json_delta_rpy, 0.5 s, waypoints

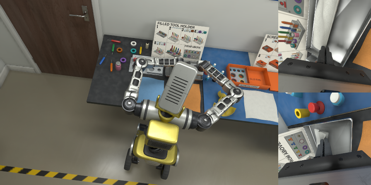R 590 -202 63, 47 5 -88, -87 -10 -47, 2. L 569 -23 64, 47 5 -88, -87 -10 -47, 2. Base. Camera -487 112 1387, 49 6 -87, 22 -97 6

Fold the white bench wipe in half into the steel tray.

{"right": {"position": {"x": -26.5, "y": -3.3, "z": -25.5}, "rotation": {"roll": -0.1, "pitch": 0.1, "yaw": -0.1}, "grip": 0.00}, "left": {"position": {"x": -26.4, "y": -2.8, "z": -25.7}, "rotation": {"roll": 0.1, "pitch": 0.1, "yaw": 0.1}, "grip": 0.00}}
